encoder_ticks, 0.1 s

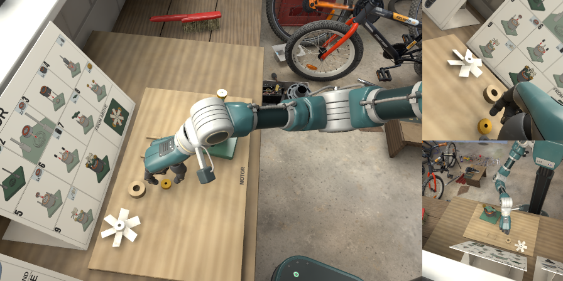R joints 34 20 -41 96 28 -72 16, 576 -11 41, 0 0 -100, 89 45 0, 21, tips 15 22 124, 15 72 126, 6 44 74, -10 40 66, -21 39 60. Torso joints 766. Camera 365 280 721, 19 -53 -83, -93 -37 3
2430,2278,1584,3135,2365,1229,2225,21,15,22,124,15,72,126,6,44,74,-10,40,66,-21,39,60,766

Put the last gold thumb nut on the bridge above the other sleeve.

2420,2277,1580,3122,2358,1250,2221,21,15,21,124,15,72,126,6,43,74,-10,40,65,-21,39,60,766
